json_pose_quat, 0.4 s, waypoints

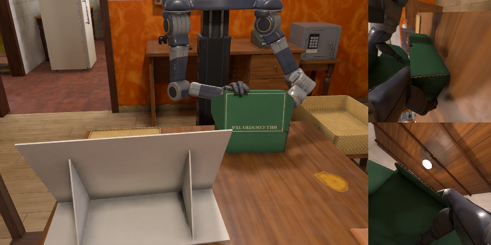R 580 -35 920, 95 -10 -28, 28 -3 96, 96, tips 15 -12 123, 21 112 122, 4 106 126, -12 107 122, -28 105 102. L 563 111 785, 69 -8 -72, 6 100 -6, 30, tips 15 -24 124, 21 -69 125, 4 -70 125, -13 -70 121, -27 -72 109. Base. Camera 1495 -330 1304, -90 10 -43, 11 99 0
{"right": {"position": [0.580, -0.035, 0.920], "rotation": [0.443, 0.597, 0.535, 0.401], "gripper": 0.096, "thumb": [0.015, -0.012, 0.123], "index": [0.021, 0.112, 0.122], "middle": [0.004, 0.106, 0.126], "ring": [-0.012, 0.107, 0.122], "little": [-0.028, 0.105, 0.102]}, "left": {"position": [0.563, 0.111, 0.785], "rotation": [0.374, 0.016, 0.926, -0.038], "gripper": 0.030, "thumb": [0.015, -0.024, 0.124], "index": [0.021, -0.069, 0.125], "middle": [0.004, -0.070, 0.125], "ring": [-0.013, -0.070, 0.121], "little": [-0.027, -0.072, 0.109]}, "base": [0.000, 0.000, 0.000]}

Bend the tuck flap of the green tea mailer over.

{"right": {"position": [0.577, -0.036, 0.921], "rotation": [0.440, 0.601, 0.537, 0.397], "index": [0.021, 0.095, 0.127], "ring": [-0.012, 0.107, 0.121], "little": [-0.028, 0.106, 0.101]}, "left": {"position": [0.565, 0.111, 0.776], "rotation": [0.389, 0.019, 0.920, -0.039], "index": [0.021, -0.070, 0.125]}}
